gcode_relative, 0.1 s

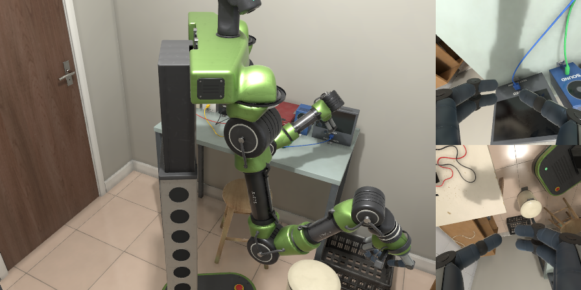R 441 -390 199, 20 24 -95, -78 63 0, 18, tips 0 -18 130, 12 17 131, -12 17 131. L 552 437 140, 32 24 -92, -47 88 7, 29, tips 0 24 129, 12 -23 131, -12 -23 131. Base. Camera -83 -1045 1003, 8 84 -53, 100 -8 2

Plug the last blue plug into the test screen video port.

M2
